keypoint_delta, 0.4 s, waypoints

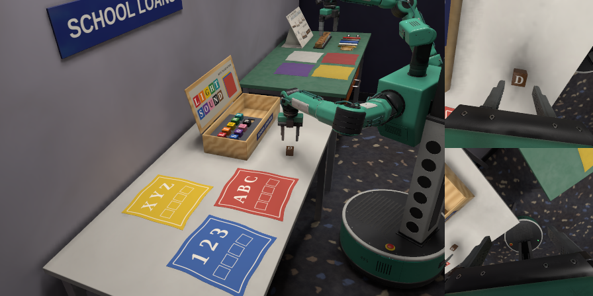R 538 529 2037, 0 100 0, 77 0 63, 110. L 257 873 1501, 0 100 0, 98 0 -22, 54. Base. Camera 961, -4 52 86, 100 7 0

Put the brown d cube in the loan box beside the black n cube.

R500500500500500500500500500 L501561498500501500500501499 B500500500
